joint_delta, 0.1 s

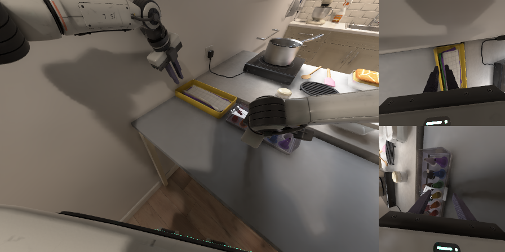R joints 107 31 -115 120 -119 89 33, 496 -189 50, 54 -32 -78, -67 40 -63, 70. L joints 114 25 -117 65 -67 60 -86, 678 159 142, 39 -19 -90, 77 -46 44, 20. Torso joints 338. Base. Head 10 48. Camera 147 14 425, 66 12 -74, 17 -98 0

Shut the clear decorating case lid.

R506510512494530492477499 L501500500501500500500500 B500500500
